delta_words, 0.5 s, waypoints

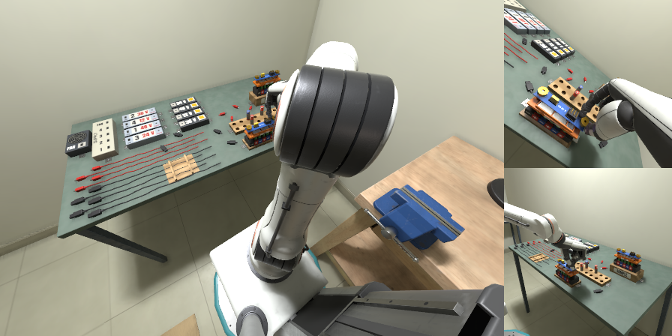R 104 472 643, -4 100 7, -54 -8 84, 0, tips 6 54 176, 37 80 178, 9 63 99, -14 58 89, -30 58 80. Base. Camera 589, 0 80 60, 100 0 0

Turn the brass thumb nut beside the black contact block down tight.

R left 1 near 1 tipaway 0t517509497i491490495m500500500r500500500l500500500 B500500500
